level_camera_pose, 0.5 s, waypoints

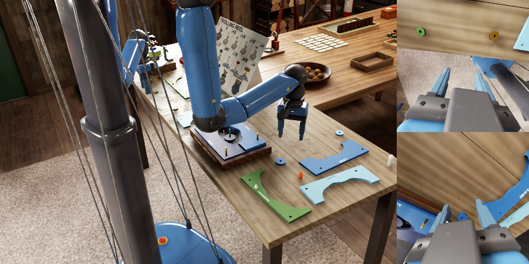R 263 759 1117, -1 100 1, 93 1 -37, 61. L -288 727 1507, 0 100 0, 37 0 -93, 59. Base. Camera 830, -4 54 84, 100 8 0
R566690529499600501593501463061 L428682627500600500537500407059 B500500500

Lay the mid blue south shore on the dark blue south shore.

R593690513500600500557500418061
